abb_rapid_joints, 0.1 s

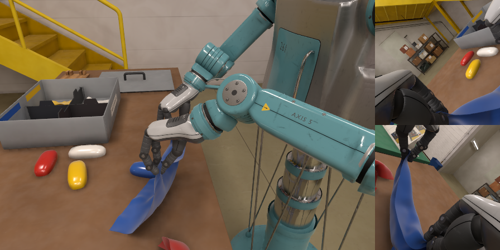R joints 42 13 -64 111 8 -85 50, 439 24 153, 11 4 -99, 93 34 12, 0, tips 13 40 125, 25 46 124, 3 52 127. L joints 39 55 -52 123 24 -56 48, 483 200 185, 25 -8 -97, -92 29 -26, 0, tips 13 -39 125, 20 -50 125, 4 -49 125. Torso joints 398. Base. Camera 489 628 510, -13 -87 -48, -99 15 0
T_ROB_R: MoveAbsJ [42.0,13.4,-63.8,110.6,8.1,-84.7,50.3], vmax, fine, tool0;
T_ROB_R: g_MoveTo 0.0;
T_ROB_R: Set_thumb [12.8,39.7,124.9];
T_ROB_R: Set_index [24.7,45.7,124.2];
T_ROB_R: Set_middle [3.1,51.6,126.6];
T_ROB_L: MoveAbsJ [38.6,55.4,-52.1,123.0,24.5,-56.4,47.6], vmax, fine, tool0;
T_ROB_L: g_MoveTo 0.0;
T_ROB_L: Set_thumb [13.4,-39.4,124.7];
T_ROB_L: Set_index [19.6,-49.8,125.4];
T_ROB_L: Set_middle [3.7,-48.8,124.6];
Set_torso [397.7];
Set_base [0.0,0.0,0.0];

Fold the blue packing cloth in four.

T_ROB_R: MoveAbsJ [43.9,13.2,-61.4,112.4,8.7,-88.7,50.8], vmax, fine, tool0;
T_ROB_R: Set_thumb [17.2,60.9,116.6];
T_ROB_R: Set_index [19.2,35.2,119.2];
T_ROB_R: Set_middle [4.9,43.4,122.3];
T_ROB_L: MoveAbsJ [43.6,55.1,-52.5,123.8,28.5,-61.3,48.0], vmax, fine, tool0;
T_ROB_L: g_MoveTo 0.3;
T_ROB_L: Set_thumb [17.1,-60.2,116.3];
T_ROB_L: Set_index [19.4,-36.0,119.9];
T_ROB_L: Set_middle [4.4,-43.6,121.7];
Set_base [0.0,-0.1,0.0];
